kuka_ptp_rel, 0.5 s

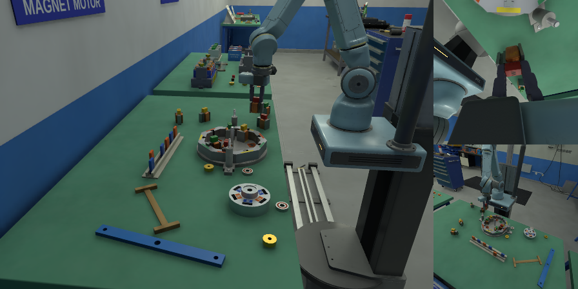R joints 13 18 29 131 -26 40 -57, 412 72 143, 0 0 -100, 96 -27 0, 23. Torso joints 542. Base. Camera 447 1223 498, 9 -90 -43, -99 -11 1

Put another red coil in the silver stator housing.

PTP_REL {A1 -9.71, A2 6.52, A3 7.03, A4 -7.54, A5 -8.83, A6 5.63, A7 -12.70}
GRIP(0.4)
